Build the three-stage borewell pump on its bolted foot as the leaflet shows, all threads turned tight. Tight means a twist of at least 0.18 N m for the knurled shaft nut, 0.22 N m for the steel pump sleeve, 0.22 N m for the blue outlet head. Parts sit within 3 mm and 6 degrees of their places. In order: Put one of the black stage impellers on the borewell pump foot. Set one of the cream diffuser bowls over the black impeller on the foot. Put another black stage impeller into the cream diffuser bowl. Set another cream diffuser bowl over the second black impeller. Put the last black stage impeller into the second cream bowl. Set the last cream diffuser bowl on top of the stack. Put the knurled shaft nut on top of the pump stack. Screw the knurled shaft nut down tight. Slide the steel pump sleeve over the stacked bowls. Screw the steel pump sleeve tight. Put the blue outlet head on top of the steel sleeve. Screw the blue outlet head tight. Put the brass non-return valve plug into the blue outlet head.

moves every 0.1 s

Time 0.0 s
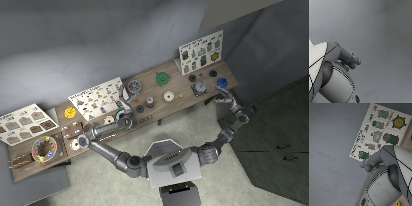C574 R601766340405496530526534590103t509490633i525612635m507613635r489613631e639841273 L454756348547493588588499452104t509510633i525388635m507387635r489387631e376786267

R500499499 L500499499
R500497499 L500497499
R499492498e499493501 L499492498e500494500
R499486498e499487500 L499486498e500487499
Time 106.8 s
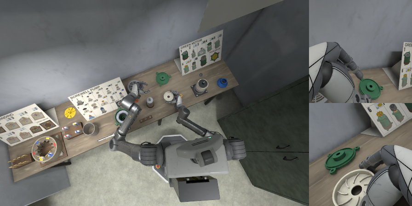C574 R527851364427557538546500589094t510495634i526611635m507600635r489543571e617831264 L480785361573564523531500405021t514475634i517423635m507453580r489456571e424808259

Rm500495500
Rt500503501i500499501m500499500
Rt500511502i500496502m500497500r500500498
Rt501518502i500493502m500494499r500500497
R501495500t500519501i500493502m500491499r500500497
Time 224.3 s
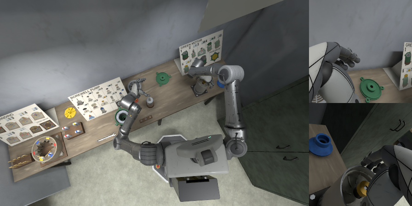C574 R599816385500600500586500449103t508482628i525618632m507617632r489618629e597700343 L479785362573564523531499405104t508515630i525383632m507383633r488382628e430812262

R501490499t500502502
R501481499t500502502
R504477499500496500500t500502502e500484494
R507477500500491500500t500502501
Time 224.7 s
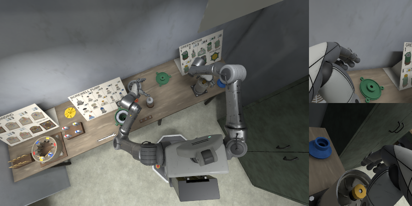C574 R599810385500600500587500451103t508484630i525618632m507617632r489618629e598695341 L479785362573564523531499405104t508515630i525383632m507383633r488382628e430812262

R513481502500483500500
R520485503500474500500e524484493
R526491504500468500500e544490495
R528496505500467500500e557498496
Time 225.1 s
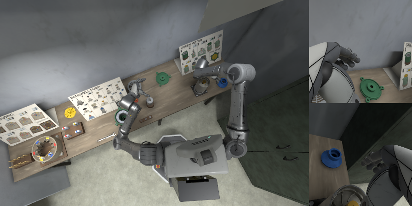C574 R606803386501600500598499482103t508485631i525618632m507617632r489618629e608687338 L479785362573564523531499405104t508515630i525383632m507383633r488382628e430812262

R528499506501467501500e564505494
R528500505501466501500e568512491
R527500505501466501500e571517487
R527501505501466501500e572523483
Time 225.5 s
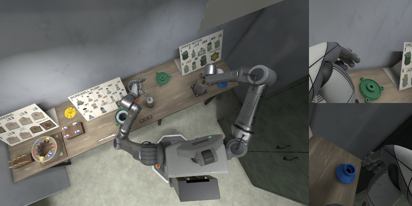C574 R617803389500600499595500530103t508485631i525618632m507617632r489618629e635690333 L479785362573564523531499405104t508515630i525383632m507383633r488382628e430812262

R528503505501466501500e572529478
R528505505501466501500e569533473
R527506505501466501500e563536470
R525508504501466501500e555535468
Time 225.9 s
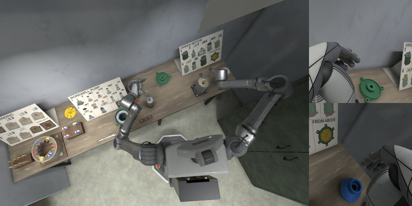C574 R628805392501600499569500572103t508485631i525618632m507617632r489618629e662702322 L480785362573564523531500405104t508515630i525383632m507383633r488382628e430812262

R524510504502466501500e544527469
R524512504502467501500e530514474
R522515504501466501500e522509479
R521517504501466501500e518512483
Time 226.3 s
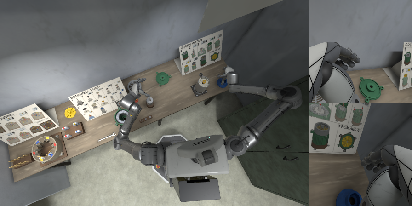C574 R637810394501600500528500596103t508485631i525618632m507617632r489618629e676709311 L480785362573564523531500405104t508515630i525383632m507383633r488382628e430812262

R521519504501466501500e514512487
R521520503500466501500e509514493
R520520503500466501500e505513498
R520519503501467501500
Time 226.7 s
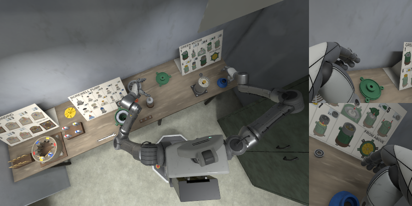C574 R645818395501600499479501598103t508485631i525618632m507617632r489618629e680713308 L480785362573564523531500405104t508515630i525383632m507383633r488382628e430812262

R519518503501469501500
R517517503500471500500
R513513503500477500500
R509509501500484501500
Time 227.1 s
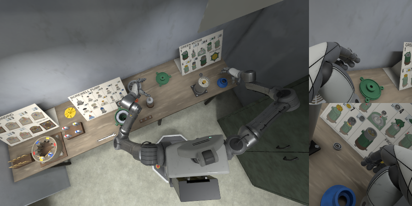C574 R652825397501600500441500581103t508485631i525618632m507617632r489618629e678718312 L480785362573564523531500405104t508515630i525383632m507383633r488382628e430812262

R505504499500492501500e498510504
R501500499e500507501
hold
hold
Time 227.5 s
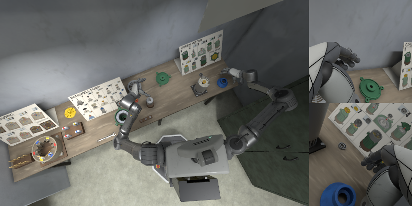C574 R653827397500600500435500576103t508485631i525618632m507617632r489618629e678721313 L480785362573564523531500405104t508515630i525383632m507383633r488382628e430812262

hold
hold
R499499499
R498499499
hold
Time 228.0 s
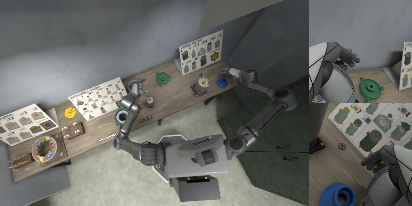C574 R653827397500600500436500577103t508485631i525618632m507617632r489618629e678721313 L480785362573564523531500405104t508515630i525383632m507383633r488382628e430812262

hold
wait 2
Ri500498501m500500501r499493501
Rt500502502i501497502m500498502r498462499
Rt500504502i501495502m500496502r499431473
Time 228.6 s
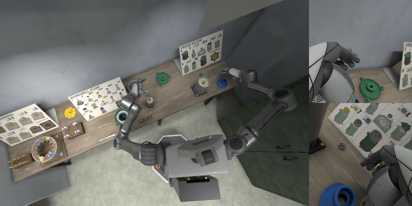C574 R653827397500600500436500577103t508485631i525616633m507616634r487594630e678721313 L480785362573564523531500405104t508515630i525383632m507383633r488382628e430812262

Rt501505502m500496502r501436452
Rr501464449
hold
Rr501499489
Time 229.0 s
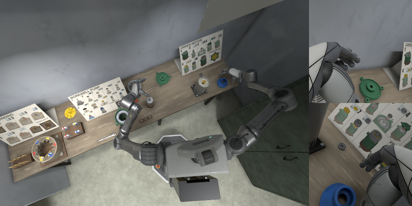C574 R653827397500600500436500577103t509490633i526612635m507613635r489543576e678721313 L480785362573564523531500405104t508515630i525383632m507383633r488382628e430812262

Rr501500494
R500503499t501506501i500494501m500496500r500501496
R500512500t501509501i500490501m500493500
R499521500t502512501i500488501m500490500
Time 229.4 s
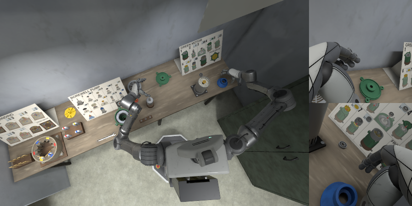C574 R653830397500600500436500577093t510497634i526604636m507608635r489544572e678723313 L480785362573564523531500405104t508515630i525383632m507383633r488382628e430812262

R499527500t502511500i500489500m500489500
R500526499t501503500i500496500m500489500
R500521499t501503500i500496500m500495500
R500515499501501499500t500502500i500499500m500499500
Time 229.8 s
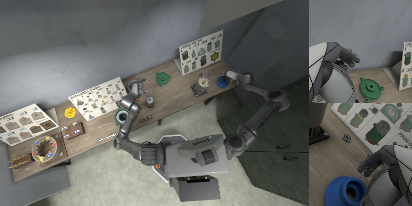C574 R653841398500600500436500577076t511504634i526597636m507597635r489544571e677732315 L480785362573564523531500405104t508515630i525383632m507383633r488382628e430812262

R499513498t501512500i500495500m500498500r500500498
R499510498t500501500i500499500m500498500r501500500
Rt500505500i500497500m500495500r500500499
Rt499495500i500502500m500499500r500500501
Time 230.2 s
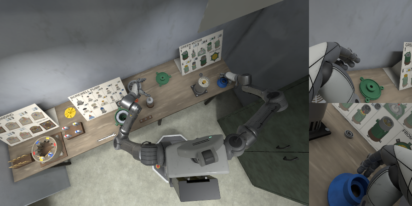C574 R653844398500600500436500577068t512510634i526594636m507594635r489544571e677736315 L480785362573564523531500405104t508515630i525383632m507383633r488382628e430812262

hold
Ri500502500m500502500
hold
Rt500500499m500498500
Rt501503500i500496500m500495500
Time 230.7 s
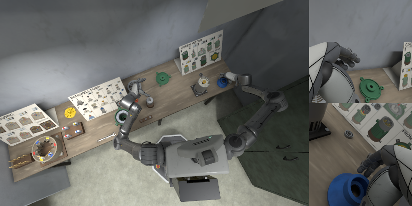C574 R653844398500600500436500577072t511507634i526596636m507595635r489544571e677736315 L480785362573564523531500405104t508515630i525383632m507383633r488382628e430812262

Rt501504500
Rt501505500i500496500m500495500
Rt501504500i500496500m500495500
Rt501504500i500496500m500495500
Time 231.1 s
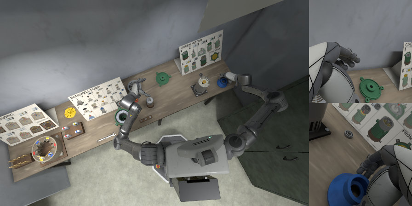C574 R653844398500600500436500577061t512512634i526590636m507588635r489544571e677736315 L480785362573564523531500405104t508515630i525383632m507383633r488382628e430812262

Rt501505500i500496500m500495500
Ri500495500m500495500
Rt501504500i500495500m500495500
Rt501504500i500495500m500499500
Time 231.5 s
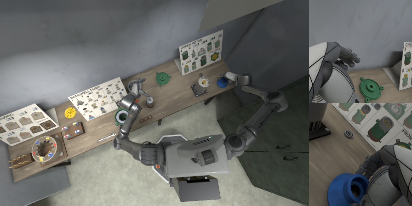C574 R653844398500600500436500577052t513516634i526584636m507584635r489544571e677736315 L480785362573564523531500405104t508515630i525383632m507383633r488382628e430812262

Rt500499500i500495500m500501500
Ri500494500
Rt500507499i500497499m500496499r500500499
Rt501517498i499493498m500491498r500500497
R500498499t502525496i499489498m500488497
R499491499500499500500t501523496i499488498r500500497
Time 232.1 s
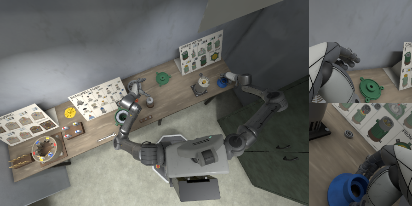C574 R653844398500600500436500577048t513518634i526582635m507583635r489544569e677736315 L480785362573564523531500405104t508515630i525383632m507383633r488382628e430812262

R498482499500498500500t501523496i499487498m500488497r500500497
R494473499500491500500t501523496r500500497
R489468497500482500500t501523495r500500497
R484463495500473501500t501524495r500501497e492487508
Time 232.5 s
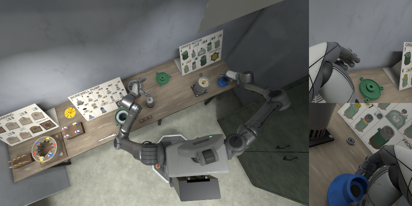C574 R651837397501600500427500568048t513517634i526581635m507582635r489544565e676729316 L480785362573564523531500405104t508515630i525383632m507383633r488382628e430812262

R481461495500468501500t501524495r500501497e493494507
R482462494500466500500t501524495r500501497e492497508
R481462494500465500500t501524495r500501497e489500512
R481462494499464500500t501524495
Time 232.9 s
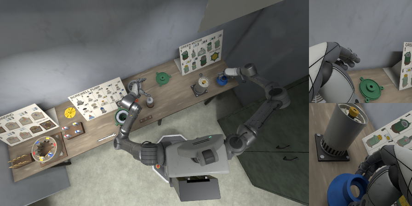C574 R644823395500600501404500527048t513518634i526581635m507582635r489545562e674727318 L480785362573564523531500405104t508515630i525383632m507383633r488382628e430812261

R480462494499464500500t502524495r500501499
R479462494499465500500t502524495r500501499
R479462494499465500500t502524495
R479462494499465500500t502524495
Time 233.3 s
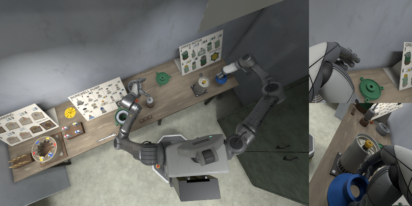C574 R636810393500600501403500477048t513518634i526581635m507582635r489546560e666723325 L480785362573564523531499405104t508515630i525383632m507383633r488382628e430812261

R479463494499464500500t502524495
R478466494499465500500t502524495e471497520
R477470493499465500500t502524495
R475476492499465500500t502524495
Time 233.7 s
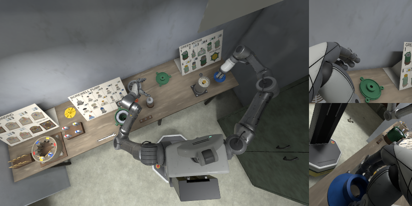C574 R628798391499600501426500433048t513518634i526581635m507582635r489546560e657720331 L480785362573564523531499405104t508515630i525383632m507383633r488382628e430812262

R472480491500464500500t502524495
R469486490500464500500t502524495
R467491490500465499500t502524495
R465497489499465499500t502524495
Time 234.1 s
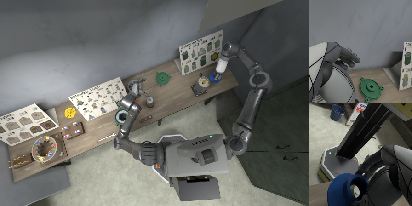C574 R617793388499600501467500405048t513518634i526581635m507582635r489546560e646716337 L480785362573564523531499405104t508515630i525383632m507383633r488382628e430812262

R463501489499465499500t502524495
R465503489500467500500t502524495e464496514
R468502490500469500500t502524495e467494510
R475501491500476500500t502524495e472497509
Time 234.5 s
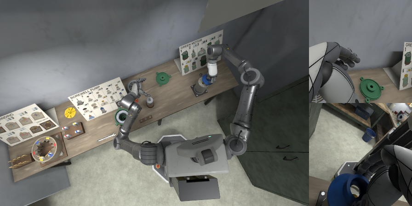C574 R602796385500600500515500401048t513518634i526581635m507582635r489546560e633713342 L479785362573564523531499405104t508515630i525383632m507383633r488382628e430812262

R483499493500484500500t502524495e481498505
R492498496500492500500t502524495
R498496498500497500500t502524495
R501496498t502524495
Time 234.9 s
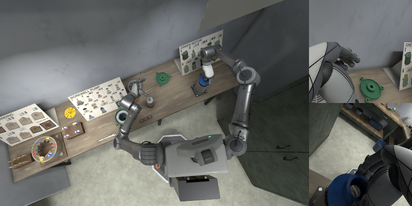C574 R598796384500600500530500405048t513518634i526581635m507582635r489546560e628712343 L479785362573564523531499405104t508515630i525383632m507383633r488382628e430812262

Rt502524495
Rt502524495
R500499497501500500500t502524495
R500502496t502524495
